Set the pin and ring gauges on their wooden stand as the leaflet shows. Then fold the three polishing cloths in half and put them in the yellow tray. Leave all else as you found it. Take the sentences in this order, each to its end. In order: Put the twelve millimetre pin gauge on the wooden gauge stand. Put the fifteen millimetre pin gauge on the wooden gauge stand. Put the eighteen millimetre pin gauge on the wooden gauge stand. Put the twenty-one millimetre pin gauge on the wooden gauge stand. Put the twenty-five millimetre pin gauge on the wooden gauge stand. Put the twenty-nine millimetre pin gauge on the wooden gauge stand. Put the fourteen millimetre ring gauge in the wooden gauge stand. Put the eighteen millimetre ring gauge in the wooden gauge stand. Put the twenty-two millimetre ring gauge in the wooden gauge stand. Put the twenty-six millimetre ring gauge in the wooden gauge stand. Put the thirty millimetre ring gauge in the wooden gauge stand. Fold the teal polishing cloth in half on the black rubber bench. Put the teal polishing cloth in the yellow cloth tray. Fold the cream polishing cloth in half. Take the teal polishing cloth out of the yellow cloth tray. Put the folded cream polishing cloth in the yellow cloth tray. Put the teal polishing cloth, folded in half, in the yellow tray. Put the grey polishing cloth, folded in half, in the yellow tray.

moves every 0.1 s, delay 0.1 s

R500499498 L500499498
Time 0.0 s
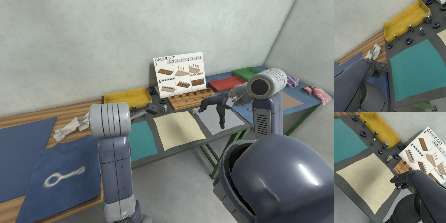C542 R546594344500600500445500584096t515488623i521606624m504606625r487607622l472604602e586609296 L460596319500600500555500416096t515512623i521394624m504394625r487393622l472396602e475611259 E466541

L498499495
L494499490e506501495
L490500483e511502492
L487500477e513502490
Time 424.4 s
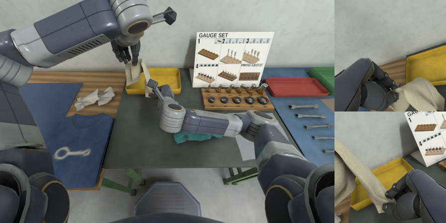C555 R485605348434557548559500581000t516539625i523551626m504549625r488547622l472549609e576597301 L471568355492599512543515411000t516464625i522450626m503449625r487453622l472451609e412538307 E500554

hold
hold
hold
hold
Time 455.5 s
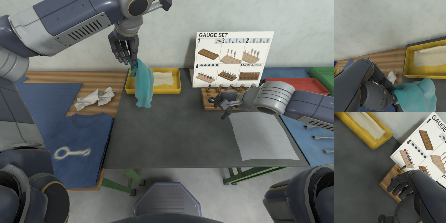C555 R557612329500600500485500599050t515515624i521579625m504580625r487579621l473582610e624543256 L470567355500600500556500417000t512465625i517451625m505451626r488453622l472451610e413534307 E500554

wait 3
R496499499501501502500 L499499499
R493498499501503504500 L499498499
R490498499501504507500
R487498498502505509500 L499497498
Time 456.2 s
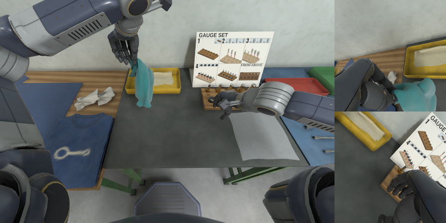C555 R556612329497600501487499599050t515515624i521579625m504580625r487579621l473582610e624545256 L470567355500600500556500417000t512465625i517451625m505451626r488453622l472451610e413534307 E500554

R486497498503505510500 L499496499
R485497498502506510500e502515501 L499496499
R484497499502506511500e501517502 L500497499e502502502
R484498499503506511500e501521501 L500497499e502506503
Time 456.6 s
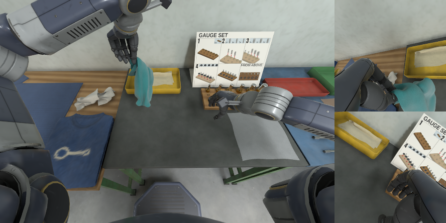C555 R549611329482598505495494600050t515515624i521579625m504580625r487579621l473582610e625552255 L470566355500600500556500417000t512465625i517451625m505451626r488453622l472451610e414533307 E500554

R484498498503506511500 L499497499
R484498498502506511500 L499496498
R484498498502506510500 L499496498
R484498498503506510500 L500496499
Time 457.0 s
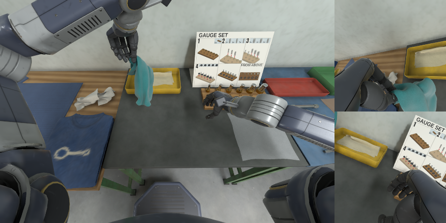C555 R542610329467594511506490599050t515515624i521579625m504580625r487579621l473582610e625562255 L470565355500600500556500417000t512465625i517451625m505451626r488453622l472451610e414534307 E500554

R484498498503506511500 L500496499
R484498498502506511500 L499497499
R484498499502506511500 L499497499
R482500500503506511500e489532503 L499496499
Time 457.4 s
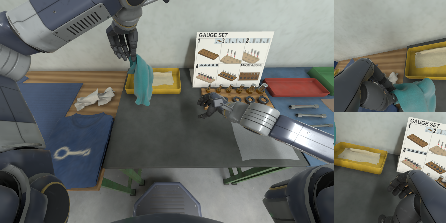C555 R535609329454587519517488598050t515515624i521579625m504580625r487579621l473582610e623575255 L470563355500600500556500417000t512465625i517451625m505451626r488453622l472451610e414533307 E500554

R481501501503506511500 L500496498
R481502501502506511500 L499497498e502505503
R482504502502506510500 L499497499
R481505504503506510500 L499497499
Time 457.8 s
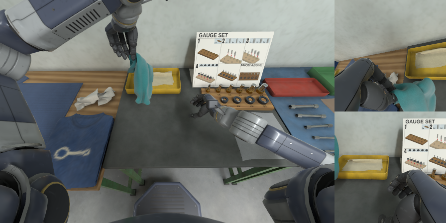C555 R526609330442577527528488595050t515515624i521579625m504580625r487579621l473582610e618590256 L470562355500600500556500417000t512465625i517451625m505451626r488453622l472451610e415534308 E500554

R480505504503506511500 L499496499
R481504503502507511500e476533497 L500496499
R481504503502507511500e475530496 L500496498
R480505504503506511500 L499496498
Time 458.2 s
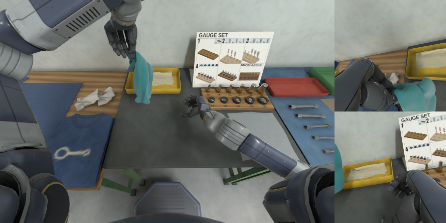C555 R518611333433565536539490592050t515515624i521579625m504580625r487579621l473582610e608606255 L470561356500600500556500417000t512465625i517451625m505451626r488453622l472451610e415534308 E500554

R480505504503506511500 L499497499
R480505503503506511500 L499497499
R480505503502506511500 L500496499
R481505503502506510500 L500496499
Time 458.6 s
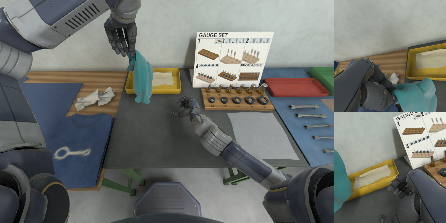C555 R509613335427552545549493587050t515515624i521579625m504580625r487579621l473582610e595618251 L470560355500600500556500417000t512465625i517451625m505451626r488453622l472451610e416533308 E500554

R482504503502506510500 L500496499
R483504503502505510500 Le502503502
R487504502502504507500 L500497498
R491502501502503505500
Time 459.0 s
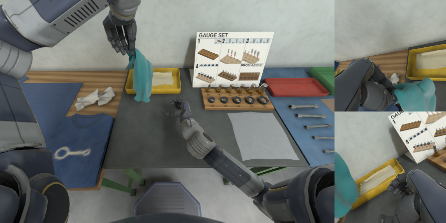C555 R501615338424539553557499582050t515515624i521579625m504580625r487579621l473582610e583626247 L470558356500600500556500417000t512465625i517451625m505451626r488453622l472451610e416533308 E500554

R495501500501502503500
hold
hold
hold
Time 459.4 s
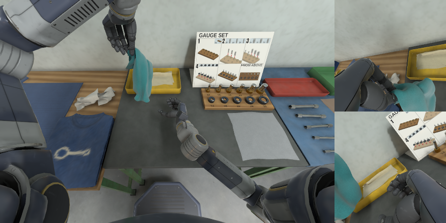C555 R498615338424534556559500581050t515515624i521579625m504580625r487579621l473582610e579628245 L470558355500600500556500417000t512465625i517451625m505451626r488453622l472451610e416533308 E500554

hold
hold
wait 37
R500500499501500501500 L501498500501501501500
R499499499502500502500 L501496501503501502500
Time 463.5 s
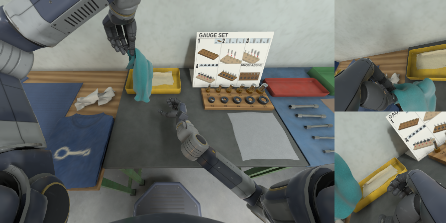C555 R498615338424534556559500581050t515515624i521579625m504580625r487579621l473582610e579628245 L470558355500600500556500417000t512465625i517451625m505451626r488453622l472451610e416533308 E500554

R498499499502500503500 L501493502504501502500
R497499500502500504500 L501492503505501503500e503501502
R496499500503500505500 L500491504505501503500e504502503
R496499500504500505500 L500491504506501503500e504501502
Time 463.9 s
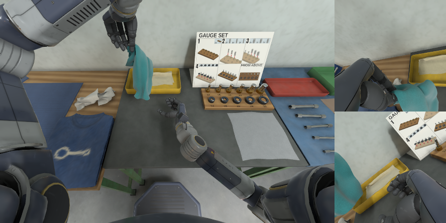C555 R497615339423528557559500581050t515515624i521579625m504580625r487579621l473582610e579628245 L471555357496600506554508416000t512465625i517451625m505451626r488453622l472451610e417533308 E500554

R496499501504500505500 L500491504506501504500e504501502
R496499500503500505500 L501490504506502504500e504501502
R496499500503500505500 L501490505506502504500e504500502
R496499500504500505500 L501491505506501504500e502500501
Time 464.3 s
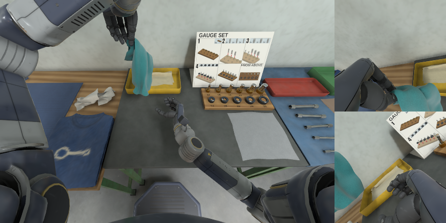C555 R495614339421519558559500581050t515515624i521579625m504580625r487579621l473582610e578628243 L471551360491598515551518416000t512464625i517451625m505451626r488453622l472451610e419533309 E500554

R496499500504500505500 L501491504506501503500e501499500
R496500500503500505500 L500491504506502504500
R495499500504500505500 L500491504506502504500
R496499501504500505500 L500491504506501503500e502502502
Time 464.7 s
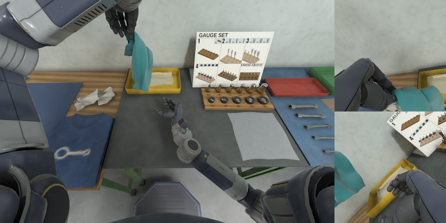C555 R493614340420510559559500581050t515515624i521579625m504580625r487579621l473582610e577628242 L471547363485596524548528417000t512465625i517452625m505451626r488453622l472451610e420532309 E500554

R496499501503500505500 L501492504506501503500e503505503
R496499500503500504500 L501493504505501503500e503504503
R497499499502500503500 L500494503504501503500
R498500499502500502500 L500495502503501502500
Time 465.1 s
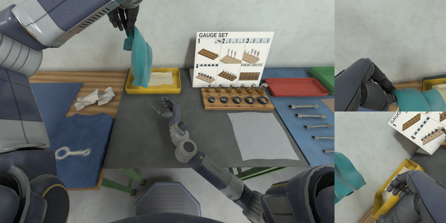C555 R491613341419502559559500581050t515515624i521579625m504580625r487579621l473582610e575629241 L471544366482593532545537419000t512465625i517452625m505451626r488453622l472451610e421533309 E500554

L500497500
R500499499 L500498499501500500500
hold
hold
hold
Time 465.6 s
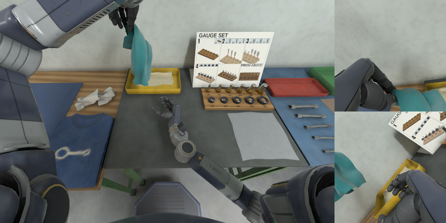C555 R491613341419500559559500581050t515515624i521579625m504580625r487579621l473582610e574629241 L471543366481592534544539419000t512465625i517452625m505451626r488453622l472451610e421532309 E500554

hold
hold
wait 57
L500500498500503500500
L500500498500506500500
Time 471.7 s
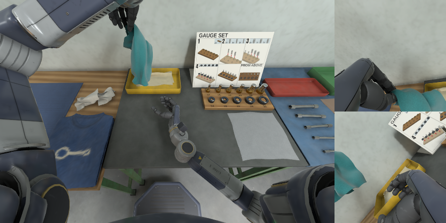C555 R491613341419500559559500581050t515515624i521579625m504580625r487579621l473582610e574629241 L471543366481592534544539419000t512465625i517452625m505451626r488453622l472451610e421532309 E500554

L499501498499509500500
L499501498499512500500
L499501498499514500500
L499501498499515500500
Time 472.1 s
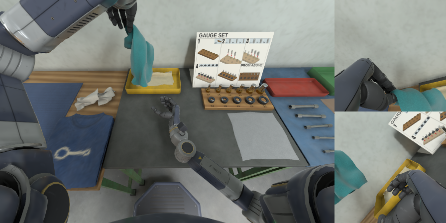C555 R491613341419500559559500581050t515515624i521579625m504580625r487579621l473582610e574629241 L471544366486592536531538413000t512465625i517452625m505451626r488453622l472451610e416535308 E500554

L499501498500515500500
L499502498500515500500
L500502498499515500500e483511492
L499501499499515500500
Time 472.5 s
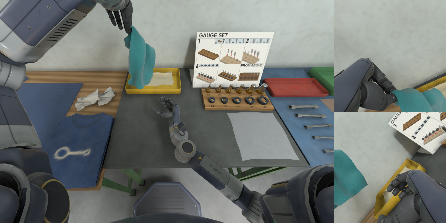C555 R491613341419500559559500581050t515515624i521579625m504580625r487579621l473582610e574629241 L471545366494593537510537408000t512465625i517452625m505451626r488453622l472451610e408540306 E500554

L499501499499515501500
L499501498499515500500
L500501498499515500500
L500501499499515500500
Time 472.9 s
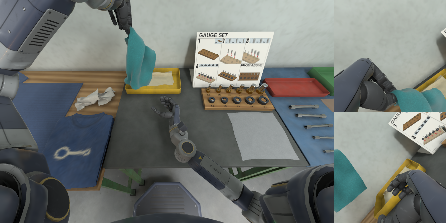C555 R491613341419500559559500581050t515515624i521579625m504580625r487579621l473582610e574629241 L471545366502593536488536407000t512465625i517452625m505451626r488453622l472451610e402546303 E500554

L499501499499515500500
L500502499499515500500e492513495
L500502499499515500500
L500501498499515500500
